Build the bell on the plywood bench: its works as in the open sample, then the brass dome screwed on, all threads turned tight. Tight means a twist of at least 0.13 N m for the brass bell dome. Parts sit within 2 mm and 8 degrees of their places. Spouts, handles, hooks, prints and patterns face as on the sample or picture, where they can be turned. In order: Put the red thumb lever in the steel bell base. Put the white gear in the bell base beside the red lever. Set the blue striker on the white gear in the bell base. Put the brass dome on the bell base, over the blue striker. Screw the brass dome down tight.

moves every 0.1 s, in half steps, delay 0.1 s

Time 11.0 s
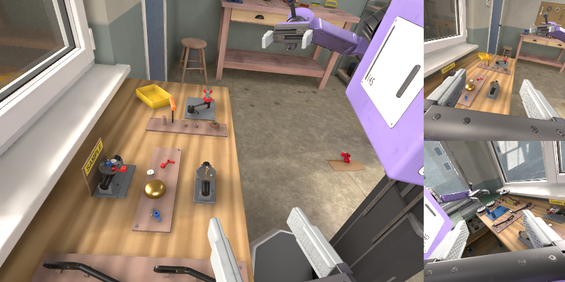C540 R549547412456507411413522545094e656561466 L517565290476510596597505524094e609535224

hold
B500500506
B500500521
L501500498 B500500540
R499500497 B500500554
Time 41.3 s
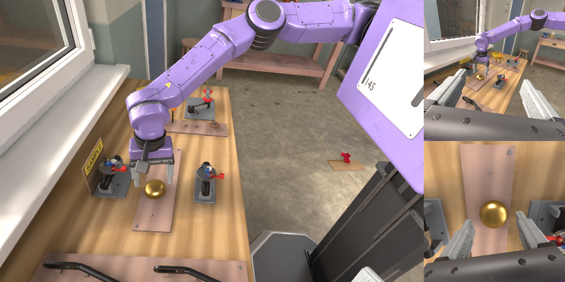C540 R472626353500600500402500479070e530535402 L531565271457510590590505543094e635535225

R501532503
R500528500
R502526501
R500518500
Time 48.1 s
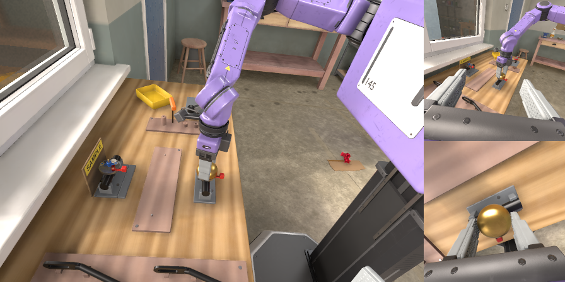C540 R506620362500600500535500594056e532521429 L531565271457510590590505543094e635535225

R499504502501632498500
R499504502501634498500
R499502502501634498500
R499504502501634498500
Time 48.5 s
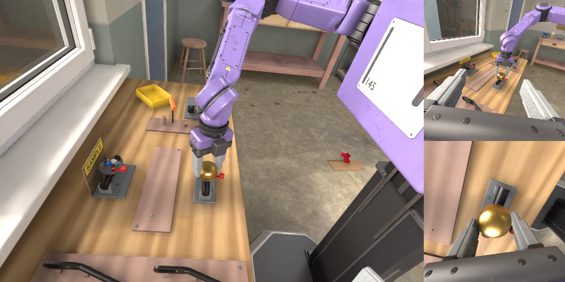C540 R506620362500600500590501543056e532523430 L531565271457510590590505543094e635535225

R499504502501626498500
R499504502501590498500
hold
hold
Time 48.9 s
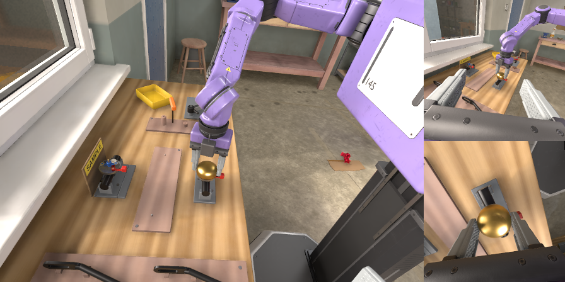C540 R506620362499600500596501473056e532525431 L531565271457510590590505543094e635535225

hold
hold
R500502500500502500510
R500500500500494500500
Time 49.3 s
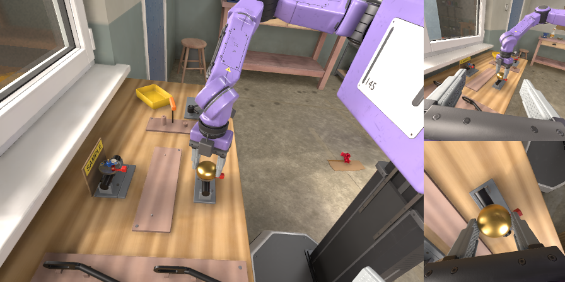C540 R506620362500600500594501466056e532526431 L531565271457510590590505543094e635535225

R500500500498456499500
R500498500498412499500
R500498500500380500500
R500498500500366500500
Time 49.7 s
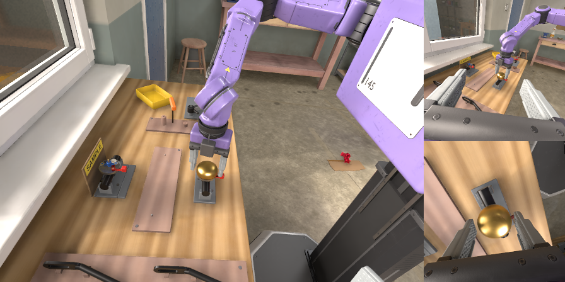C540 R506620362500600500599500487066e532525431 L531565271457510590590505543094e635535225

R500500500500364500500
R500500500500364500500
R500498500500364500500
R502498501500364500500e499480486
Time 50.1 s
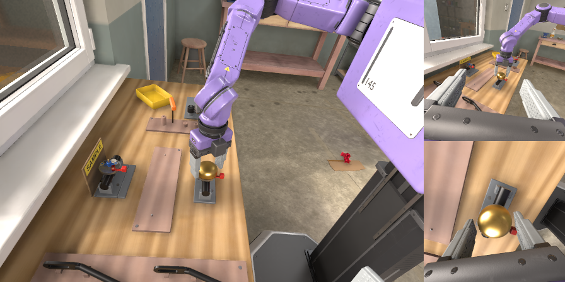C540 R506620362500600500579500561066e532523430 L531565271457510590590505543094e635535225

R500500500500362500500
R500500500500362500500
R500500500500364500500
R500498500500364500500
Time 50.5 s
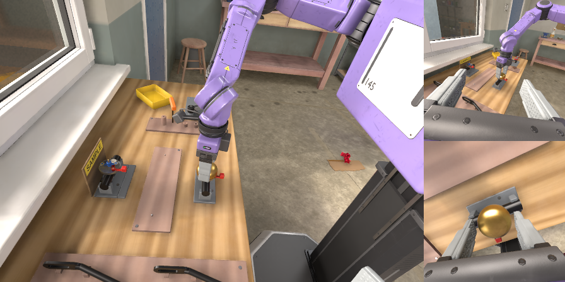C540 R506620362500600500510500599066e532520428 L531565271457510590590505543094e635535225

R500498500500364500500
R500500500500364500500
R500500500498364499500
R500500500498364499500
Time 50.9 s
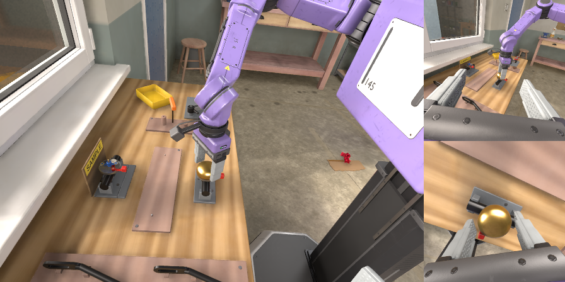C540 R506619362500600501436500577066e532518427 L531565271457510590590505543094e635535225

R500498500498362499500
R502500501500362500500
R502500501500364500500
R500500500500364500500
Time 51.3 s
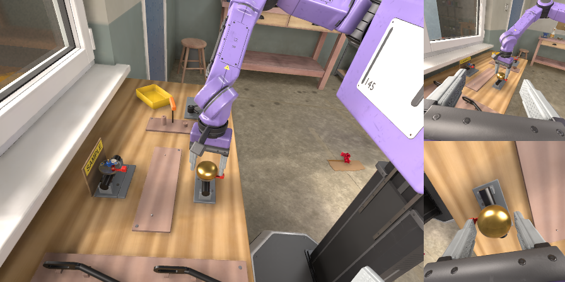C540 R506619362500600500400500506066e532517426 L531565271457510590590505543094e635535225

R500498500500364500500
R500498500500362500500
R500500500500364500500
R500500500500364500500
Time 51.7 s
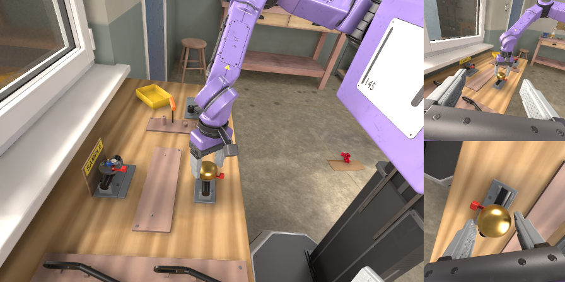C540 R506619362500600500426500432066e532516425 L531565271457510590590505543094e635535225

R500500500498364499500
R500500500498370499500
R499500502500408500500
R499500502500452500500
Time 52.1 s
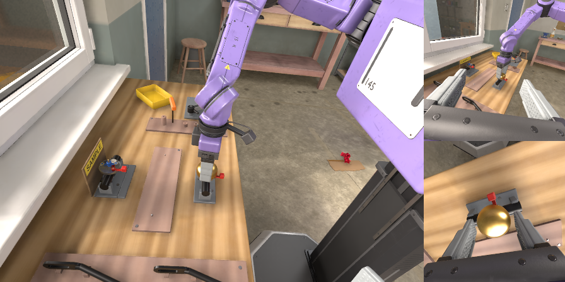C540 R506619361500600500497500400066e532516425 L531565271457510590590505543094e635535225

hold
R500500500500496500486
Re499496493
R500500500500500500500
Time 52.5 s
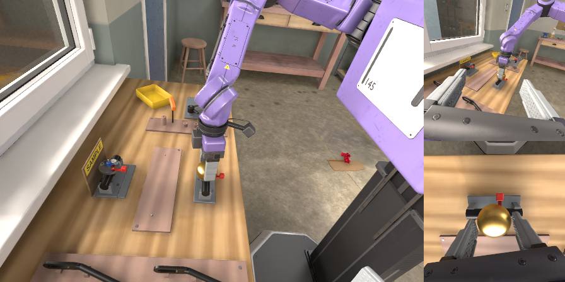C540 R506619362500600500518500402057e532516425 L531565271457510590590505543094e635535225

hold
hold
hold
R500500500500546500500
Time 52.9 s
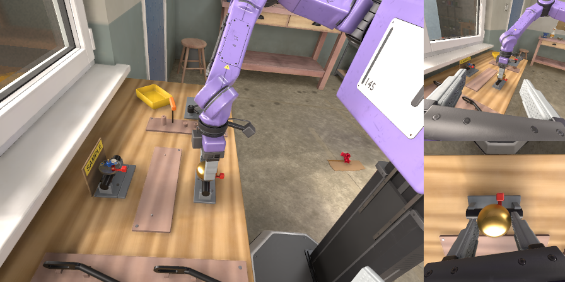C540 R506619362500600500519500402057e532515425 L531565271457510590590505543094e635535225

R500500500500590500500
R500500500500624500500
R500500500500634500500
R501500498500636500500
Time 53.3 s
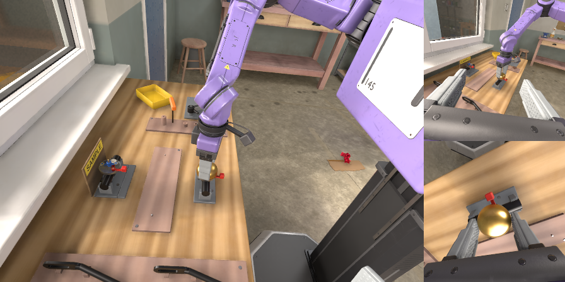C540 R506619362500600500469500405057e532516425 L531565271457510590590505543094e635535225

R501500498500636500500
R501500498500636500500
R501500498500636500500e500500500
R501500498500636500500
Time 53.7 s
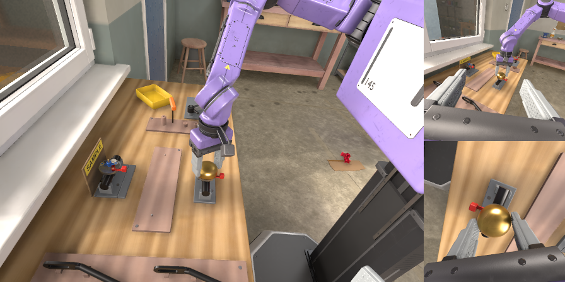C540 R506619362500600500410500457057e532517426 L531565271457510590590505543094e635535225

R501500498500636500500
R501500498500636500500
R501500498500638500500
R501500498500638500500
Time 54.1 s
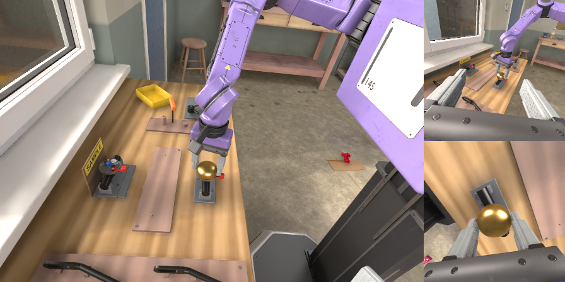C540 R506619362500600500406500535057e532517426 L531565271457510590590505543094e635535225

R498500499500638500500
R498500499500636500500
R498500499500636500500
R498500499500636500500
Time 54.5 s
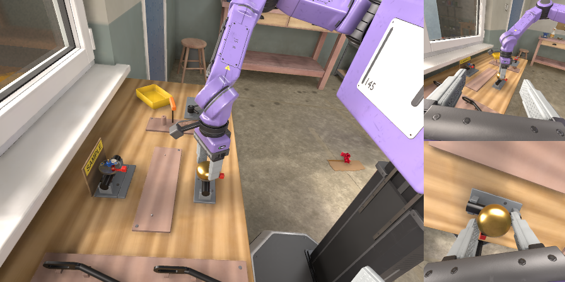C540 R506619362500600500460500592057e532519427 L531565271457510590590505543094e635535225

R498500499500636500500e500506504
R498500499500636500500
R498500499500636500500
R498500499500638500500
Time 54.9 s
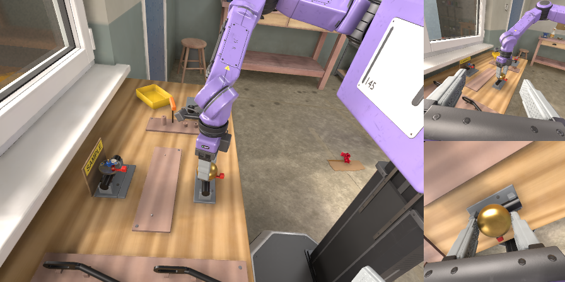C540 R506619362500600500539500592057e532520428 L531565271457510590590505543094e635534225

R500500500502638501500
R500500500502636501500
R500500500500636500500
R500500500500636500500
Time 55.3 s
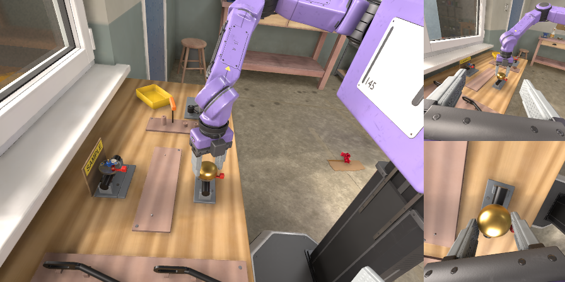C540 R506619362500600500593500536057e532522430 L531565271457510590590505543094e635534225

R500500500500630500500
R500500500500592500500
hold
R500500500500516500500
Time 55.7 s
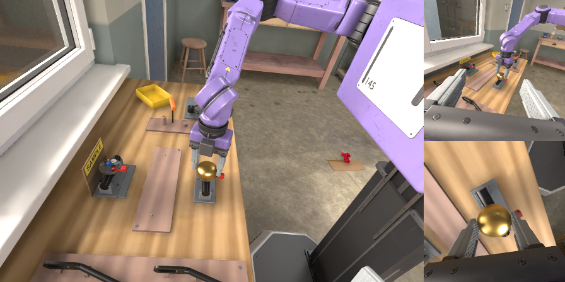C540 R506619362500600500595500469057e532525431 L531565271457510590590505543094e635534225

hold
hold
R500500500500500500510
R500500500500500500509
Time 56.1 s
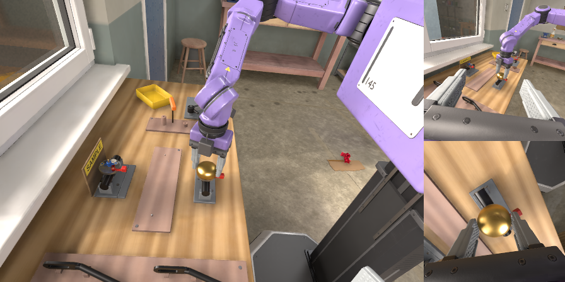C540 R506619362500600500594500466057e532525431 L531565271457510590590505543094e635534225

hold
hold
R500500500500492500500
R500500500500454500500
R500500500500412500500e499484490
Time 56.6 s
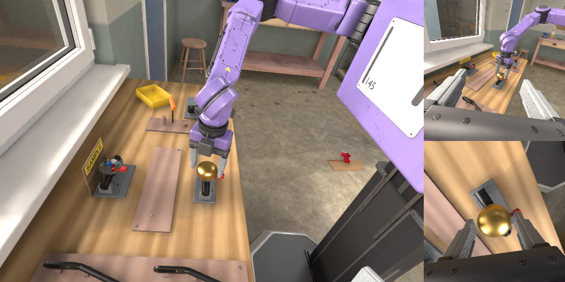C540 R506620362500600500595500468066e532525431 L531565271457510590590505543094e635534225

R500498500500380500500
R500498500500368500500
R500500500500364500500
R500500500500362500500
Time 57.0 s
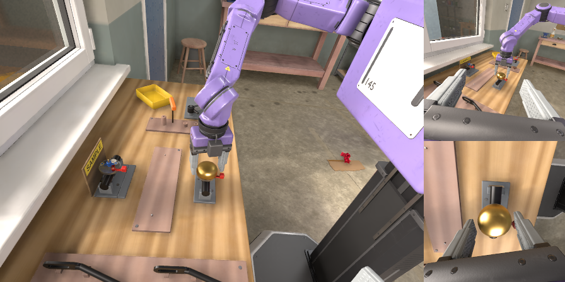C540 R506619361500600500594500535066e532523430 L531565271457510590590505543094e635535225

R502500501500362500500
R500498500498364499500
R500500500500364500500
R499500502500364500500
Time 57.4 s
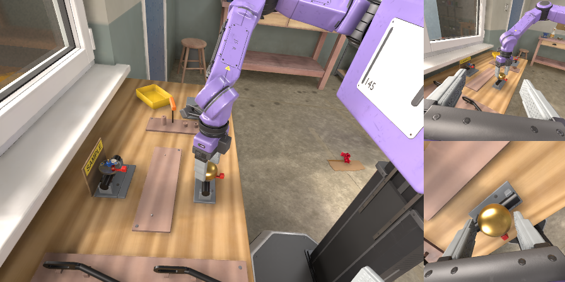C540 R506619361500600500540500592066e532521428 L531565271457510590590505543094e635535225

R500500500500364500500
R500500500500364500500
R500500500500364500500
R500500500500362500500
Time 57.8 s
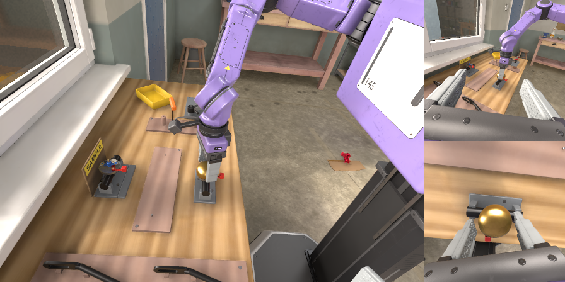C540 R506619361500600500461500592066e532519427 L531565271457510590590505543094e635535225

R500500500500362500500
R500500500498364499500
R500500500498364499500
R500498500500364500500
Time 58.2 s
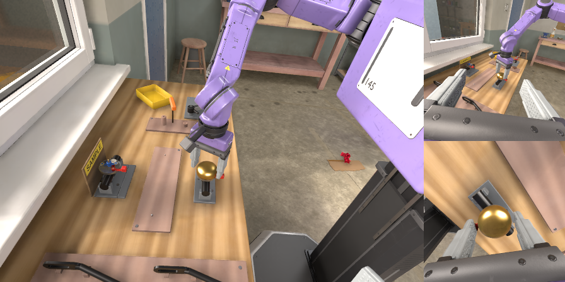C540 R506619361500600500407500536066e532518426 L531565271457510590590505543094e635535225

R499498502500364500500
R502500501500364500500
R500500500500364500500
R500500500500362500500e500490491
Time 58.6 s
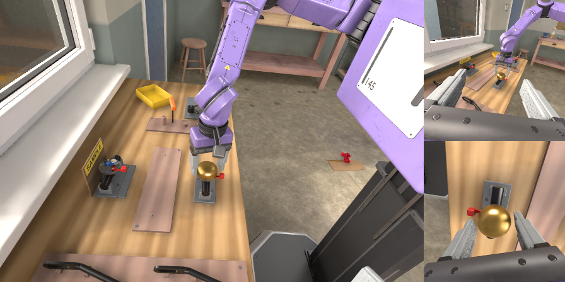C540 R506619362500600500409500458066e532517426 L531565271457510590590505543094e635535225

R500500500500362500500
R500500500500364500500
R502500501500364500500
R499500502500370500500
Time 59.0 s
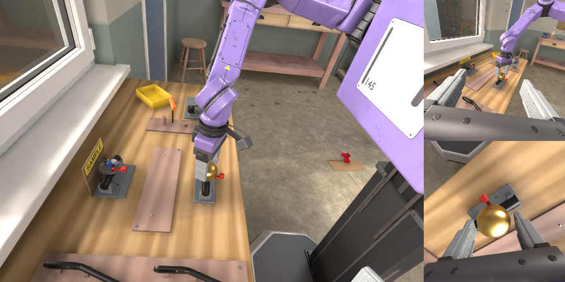C540 R506619361500600500468500405066e532516425 L531565271457510590590505543094e635535225

R499500502500408500500
R500500500500452500500
hold
R500498500500498500485
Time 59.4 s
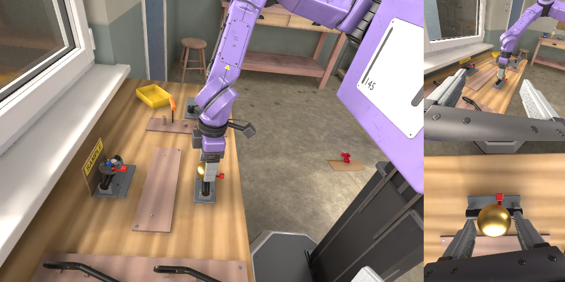C540 R506619362500600500518500402066e532515425 L531565271457510590590505543094e635535225

hold
R500498500500500500500
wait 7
R500496500500544500500
R500496500500590500500
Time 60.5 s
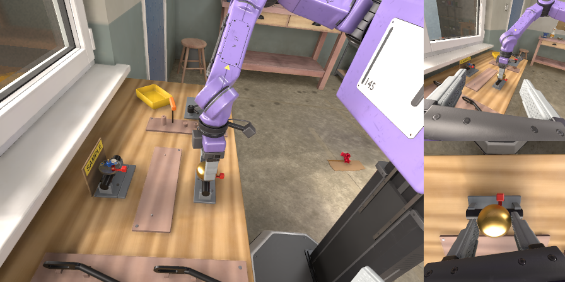C540 R506619362500600500518500402057e532515425 L531565271457510590590505543094e635535225

R500496500500626500500
R500496500500634500500e500500500
R500496500500636500500
R500496500500636500500
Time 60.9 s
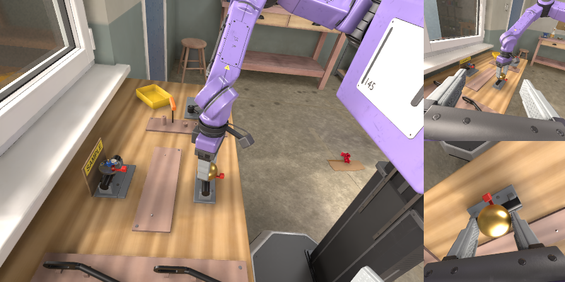C540 R506619362500600500459500409057e532516425 L531565271457510590590505543094e635535225

R500498500500636500500
R500498500500636500500
R500498500500636500500
R500498500502638501500
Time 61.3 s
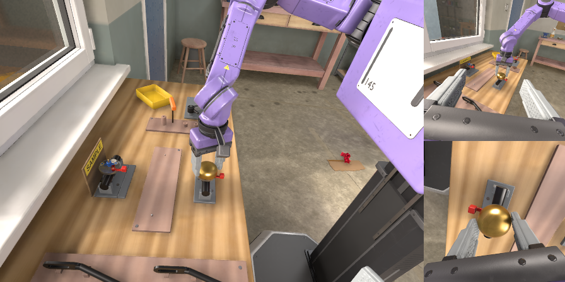C540 R506619362500600500406500466057e532517426 L531565271457510590590505543094e635535225

R500498500502638501500
R500498500502636501500
R500498500500636500500e501500503
R500498500499636502500
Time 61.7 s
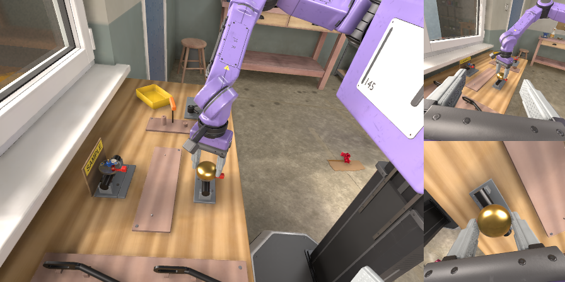C540 R506620362501600500410500545057e532518426 L531565271457510590590505543094e635535225

R500498500502638501500
R500498500502636501500
R500498500502636501500
R500498500502636501500
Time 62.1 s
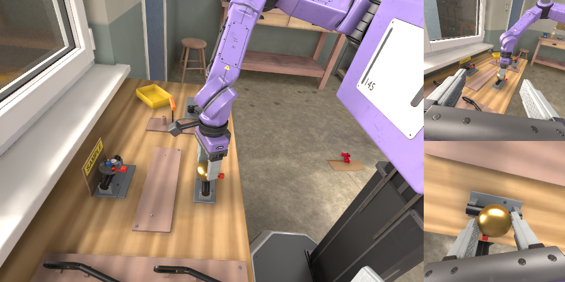C540 R506620362500600500470500595057e532518427 L531565271457510590590505543094e635535225

R500498500502638501500
R500498500503638499500
R500498500501638498500
R500498500501636498500
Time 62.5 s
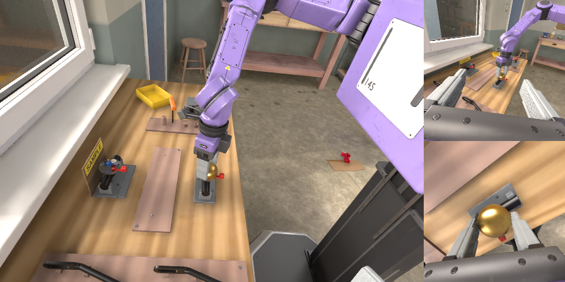C540 R506620362500600500548501588057e532520429 L531565271457510590590505543094e635535225

R500498500501636498500
R500498500501636498500
R500498500501636498500
R500498500501630498500
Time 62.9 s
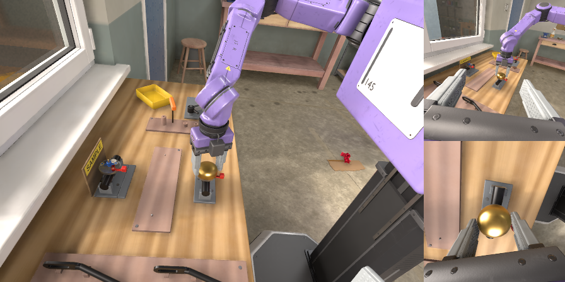C540 R506620362499600500597501526057e532523430 L531565271457510590590505543094e635535225

R500498500501592498500
R500498500501550498500
hold
hold
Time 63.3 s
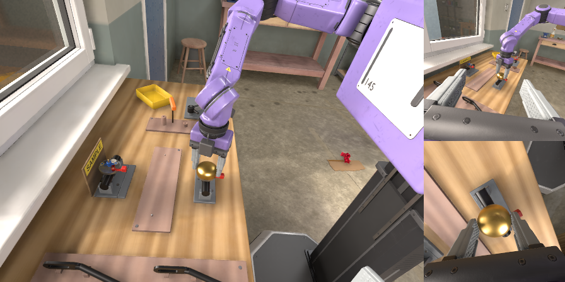C540 R506620362499600501594501467057e532525431 L531565271457510590590505543094e635535225

hold
R500498500498498499510
hold
R502500501498492499500
